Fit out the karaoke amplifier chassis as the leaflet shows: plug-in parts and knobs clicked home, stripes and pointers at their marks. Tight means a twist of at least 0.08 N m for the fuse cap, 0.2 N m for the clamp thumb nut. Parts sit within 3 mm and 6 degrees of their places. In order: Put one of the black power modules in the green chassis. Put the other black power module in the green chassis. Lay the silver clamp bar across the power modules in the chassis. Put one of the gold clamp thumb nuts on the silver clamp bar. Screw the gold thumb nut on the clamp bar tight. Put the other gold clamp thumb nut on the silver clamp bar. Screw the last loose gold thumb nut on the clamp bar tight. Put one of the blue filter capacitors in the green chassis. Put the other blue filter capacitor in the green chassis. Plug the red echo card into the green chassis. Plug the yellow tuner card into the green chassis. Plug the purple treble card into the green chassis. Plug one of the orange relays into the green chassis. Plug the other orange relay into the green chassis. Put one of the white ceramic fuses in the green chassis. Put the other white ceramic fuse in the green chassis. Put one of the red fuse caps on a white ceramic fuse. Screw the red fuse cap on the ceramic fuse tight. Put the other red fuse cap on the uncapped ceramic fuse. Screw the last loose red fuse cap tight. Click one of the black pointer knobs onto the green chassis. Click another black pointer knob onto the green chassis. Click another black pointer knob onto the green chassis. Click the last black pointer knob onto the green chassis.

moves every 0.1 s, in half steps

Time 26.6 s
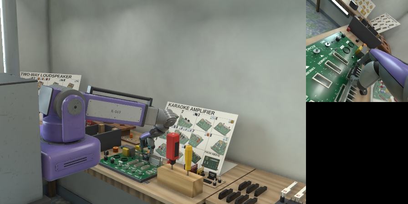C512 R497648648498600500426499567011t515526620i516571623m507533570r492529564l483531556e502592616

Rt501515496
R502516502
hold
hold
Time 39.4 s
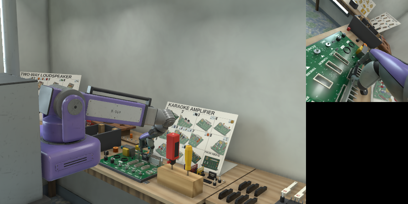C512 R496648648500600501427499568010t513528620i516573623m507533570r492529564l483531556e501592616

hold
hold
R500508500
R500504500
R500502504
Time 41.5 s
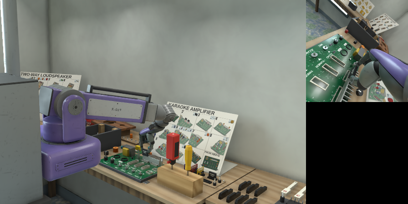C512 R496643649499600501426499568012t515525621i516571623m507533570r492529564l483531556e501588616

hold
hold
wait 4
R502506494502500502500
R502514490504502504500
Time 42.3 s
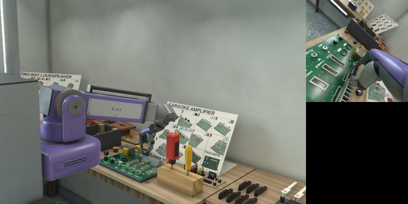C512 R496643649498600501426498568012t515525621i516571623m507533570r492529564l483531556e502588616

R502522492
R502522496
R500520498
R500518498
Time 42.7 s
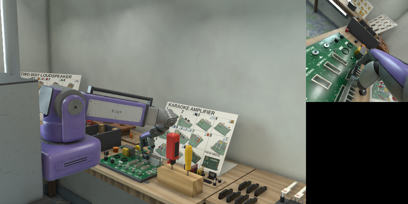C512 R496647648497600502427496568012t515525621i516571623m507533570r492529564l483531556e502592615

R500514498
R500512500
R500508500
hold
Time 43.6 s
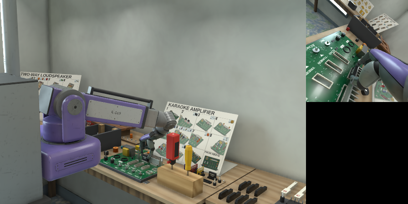C512 R496650648497600502427496568011t516526621i516571623m507533570r492529564l483531556e502594615

R500504500t502526490i503472492
R500506500t502527490i504471492
hold
R502510500i504471492
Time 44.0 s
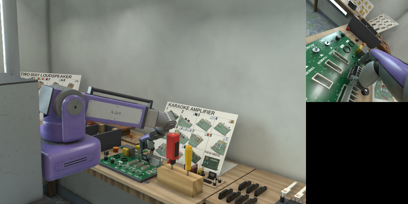C512 R496650648497600502427496568011t517526621i518571623m507533570r492529564l483531556e502594615

R500514498
R500516498
R500518500
hold
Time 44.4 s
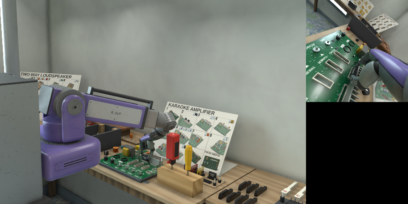C512 R496651648497600503427496568010t515527621i515571623m507533570r492529564l483531556e503595615

R500516500
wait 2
R500508500t501513496i502485497r500500499
R500502500t501500500i501500500r500500501l500501500
R500500500t500499500i500501500r499500500l499500500
R500498500r500500499l500499500
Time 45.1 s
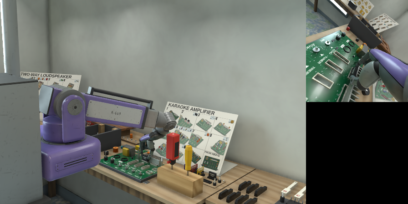C512 R496651648497600503427496568012t516525621i516572623m507533570r492529565l483532556e502595615

R500496500t499500500i499501500r500500499l501500500
R500490500t500499500i500501500l501500500
R502468500500504500500t499497500i500504500
R506440498500512500500t499497500i500504500
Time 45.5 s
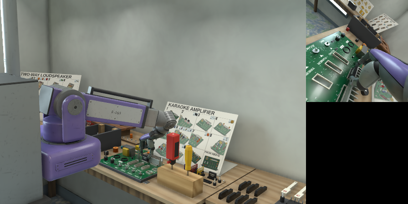C512 R496650648497600502427496568015t516523621i515574623m507533570r492529564l483531556e502593615

R518416497500526500500t499497500m500500501r500500501l500500501
R536408493500540500500t500497500i499500500m500501508r500501507l500500506
R562416492500546500500i500499500m500501511r500501506l500499507
R586434489502548500500t500498501i500499500m500500508l500501510
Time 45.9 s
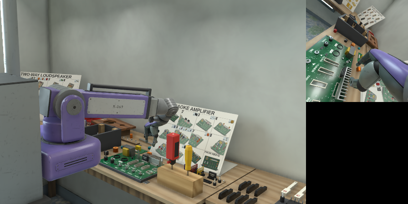C512 R503631647497600503446496584020t515520621i515577623m507533577r492529570l483531561e503579609

R599458488502546500500m500501506r499501503l500500504
R595478487500540500500m499501504r499501503l500500502
R562492492500526500500r499501503l500501502
Rm500501503r500501503
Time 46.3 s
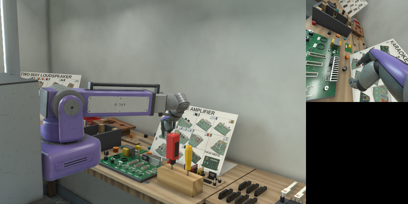C512 R521626646498600504470496595022t515518622i515576623m506534583r491531574l482531565e513574605

Rm500501503r500501503l500501502
Rm500501502l500501502
Rm500502502r500500502l500501504
B500502500
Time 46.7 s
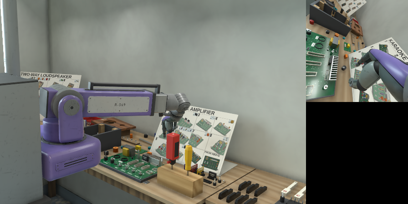C512 R521626646498600504471496596023t515518622i515576623m506536586r491532577l482532569e513574605

B500510500
Rl500500501 B500521500
B500532500
B500541500
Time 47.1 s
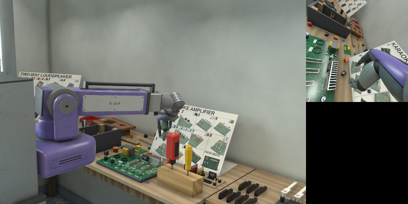C512 R514626652498600504471495596023t515518622i515576623m507536587r492531578l482532570e507574610

B500550499
B500558499
B500563499
B500566500
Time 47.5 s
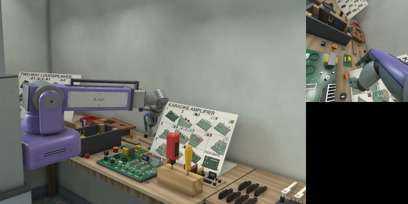C512 R496626669498600504471496596023t515518622i515576623m507536587r492531578l482532570e490574626

B500569500
B500569499
B500567499
B500564499
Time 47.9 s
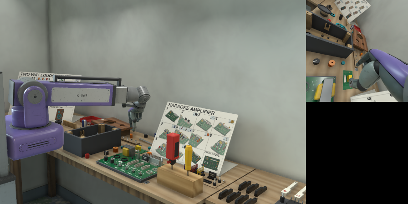C512 R475626689498600504471496596023t515518622i515576623m507536587r492531578l482532570e469574645

B500557500
B500551500
B500542500
B500532499
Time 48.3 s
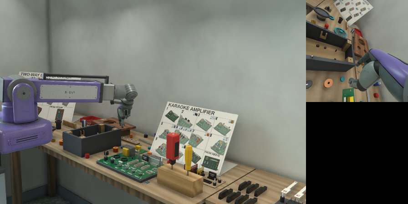C512 R462626701498600504471496596023t515518622i515576623m507536587r492531578l482532570e454574660

B500522500
B500511500
hold
hold
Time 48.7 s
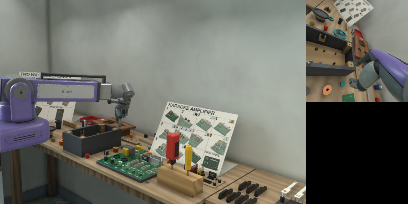C512 R458626705498600504471496596023t515518622i515576623m507536587r492531578l482532570e449574664

hold
hold
R521496481500514500500
R545494460500528500500
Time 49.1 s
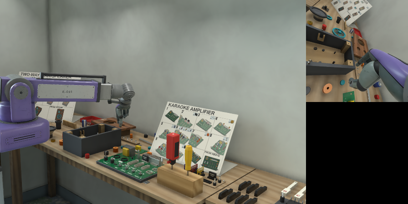C512 R461625703498600504477496597023t515518622i515576623m507536587r492531578l482532570e450574663

R568494438500544500500
R579498429498552500500
R587500423498558498500
R589500421498558498500
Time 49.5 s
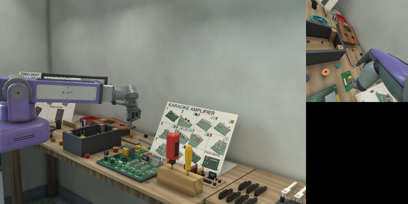C512 R474625691499600504508496600023t515518622i515576623m507536587r492531578l482532570e454574650

R589498421498558498500
R591498421498560498500
R591498421498560498500
R589498421498560498500
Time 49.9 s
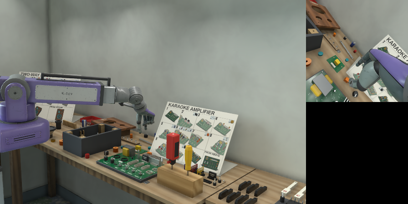C512 R494625673500600503551497586023t515518622i515576623m507536587r492531578l482532570e459574639

R589498421498560498500
R591498421498560500500
R591498421498558500500
R591498421498558498500
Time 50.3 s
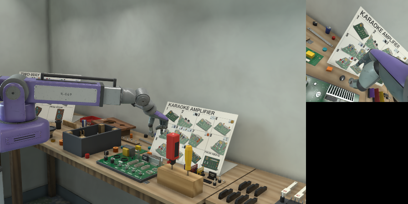C512 R512625657500600503581498559023t515518622i515576623m507536587r492531578l482532570e466573632

R589498421496560498500
R589498423496560500500
R591498423498560500500
R591498423498558498500
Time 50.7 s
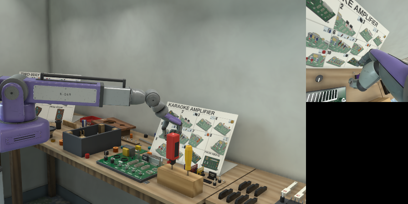C512 R530625642500600502598499522023t515518622i515576623m507536587r492531578l482532570e477573627

R591498421498558498500
R589498423496560500500
R589502423498560500500
R589504423498560500500
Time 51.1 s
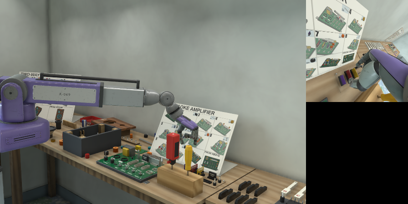C512 R548625626500600501598500481023t515518622i515576623m507536587r492531578l482532570e493573624

R591512421498560500500
R589520425496560500500
R579540431496558500500
R566556442498554500500
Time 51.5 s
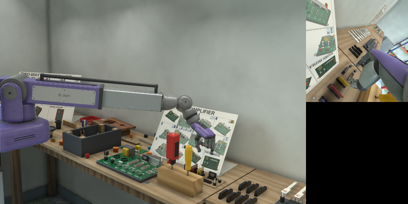C512 R563630613499600501586501448023t515518622i515576623m507536587r492531578l482532570e512577621

R541564463498542498500
R519558485498526498500
R502536498
R498518500
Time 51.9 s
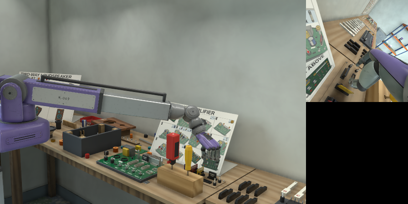C512 R569642608500600500573500432023t515518622i515576623m507536587r492531578l482532570e521587622

hold
R500500500500502500500
hold
R498498500500500500500
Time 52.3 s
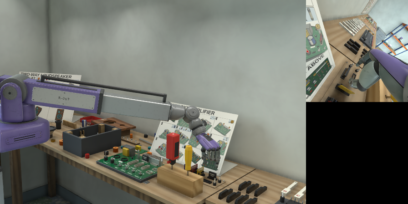C512 R569642608500600500573500431023t515518622i515576623m507536587r492531578l482532570e521588622

R498498500
hold
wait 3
R496496502
hold
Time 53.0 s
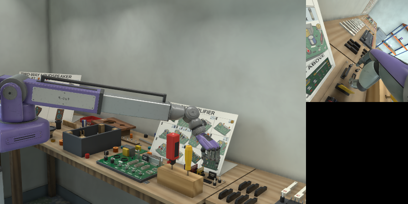C512 R568642608500600500573500432023t515518622i515576623m507536587r492531578l482532570e521588622

hold
hold
R506514502
R514528503
R514534503
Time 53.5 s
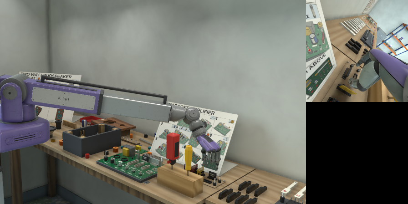C512 R569644608500600500573500432023t515518622i515576623m507536587r492531578l482532570e522590623

R508530502
R502526500
R500526500
R498522500
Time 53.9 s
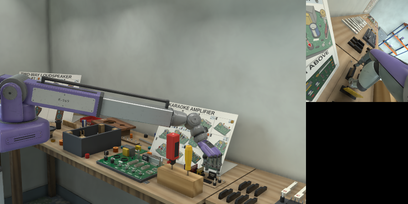C512 R571651609500600500573500432023t515518622i515576623m507536587r492531578l482532570e523596623

R498516500
hold
R498500500
hold
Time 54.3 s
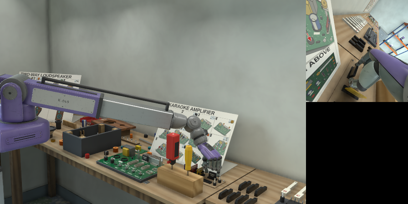C512 R571653609500600500573500432023t515518622i515576623m507536587r492531578l482532570e523598623

R498498500
hold
Rt500504500i500496500
Rt500505500i500495500
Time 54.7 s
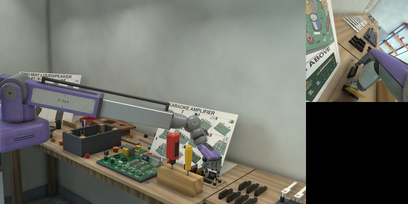C512 R571653609500600500573500432022t515519622i515576623m507536587r492531578l482532570e523598623

Rt500505500i500495500
Rt500504500i500494500
Rt500504500i500499500
Rt499500500i500498500
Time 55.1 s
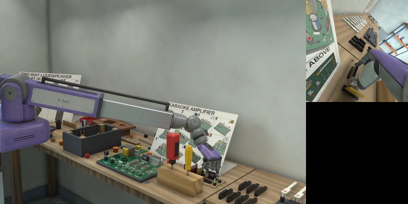C512 R571653609500600500573500432016t515523622i515572623m507536587r492531578l482532570e523598623

Rt500506498i501490499m500499499r500499499l501500500
Rt501513496i502482497m500498496r500499496l501499496
Rt502518494i503478495l502499496
Rm500498496r500499496l502499496
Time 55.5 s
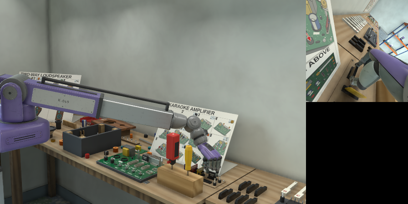C512 R571653609500600500573500432013t515524622i515570623m507535585r492531576l482532568e523598623

R498496500i503480496m500498496r500499496l502500496
R498494500m500498496r500499496l501499496
R496482502m500499496r500499496l501499496
R496466502m500499496r500499496l500499496
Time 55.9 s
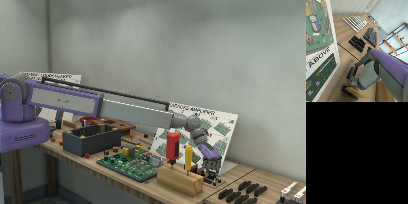C512 R571652609500600500573500432012t515525622i516571623m507533579r492529572l484531562e523597623

R486448505m500499496r500499496
R466434513m500499496r500499496l500500498
R441432526m500499496r500499496l500501498
R421446535
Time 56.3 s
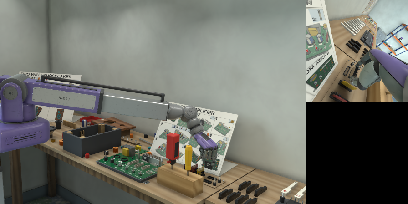C512 R567642611500600500573500432012t515524622i516570623m507532575r492528568l483530559e517587625

R408462541m500500497r500500497l500501499
R402476543
R398486544
R398492546m500501498r500501498
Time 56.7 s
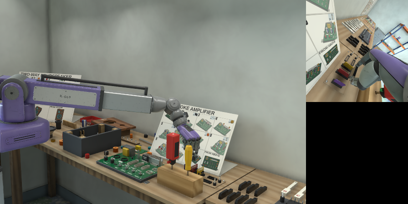C512 R549635619501600500573499432011t515524622i516570623m507532572r492528565l483531557e498582632

R398496544
R398498544
R400500544
R398500544
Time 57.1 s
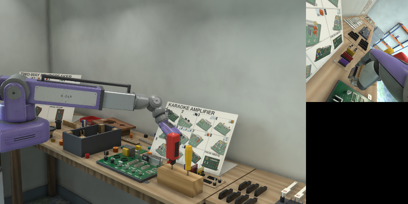C512 R528635628501600500573499432012t515524622i516570623m507533570r492529564l483531557e478581639

R400504544
R404510543
R425520533
R457534518
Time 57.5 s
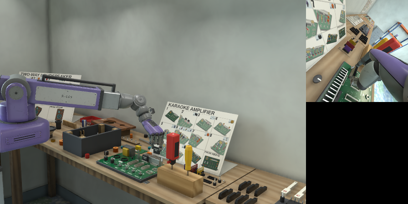C512 R509636637501600500573499432012t515524622i516570623m507533570r492529564l483531557e461582646

R484538507
R498524502
R500510500
hold
